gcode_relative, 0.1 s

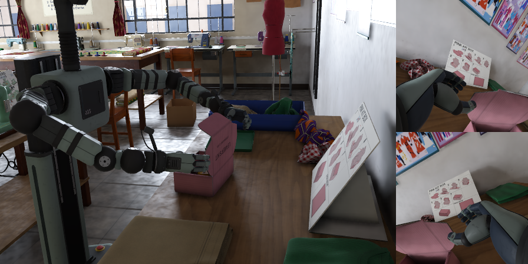R 634 -193 165, 23 94 -25, 97 -24 2, 37, tips 13 15 105, 18 64 106, 4 64 105, -10 64 102. L 641 173 169, 21 -95 -24, -98 -21 -4, 37, tips 13 -14 104, 18 -64 105, 3 -64 105, -10 -64 102. Base. Camera 1052 -1193 577, -37 88 -29, 93 37 -4

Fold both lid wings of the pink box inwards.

T1 G91 G1 X0.1 Y15.4 Z0.0 A0.1 B0.1 C-1.0 S28.4
T1 M100 (thumb) 0.0 1.9 -0.1
T1 M100 (index) 0.0 -1.7 -0.1
T1 M100 (middle) 0.0 -1.6 0.0
T1 M100 (ring) 0.0 -1.7 -0.1
T2 G91 G1 X-0.2 Y-14.9 Z0.2 A0.0 B0.0 C1.0 S28.6
T2 M100 (index) 0.0 1.3 0.0
T2 M100 (middle) 0.0 1.6 0.0
T2 M100 (ring) 0.0 1.5 0.0
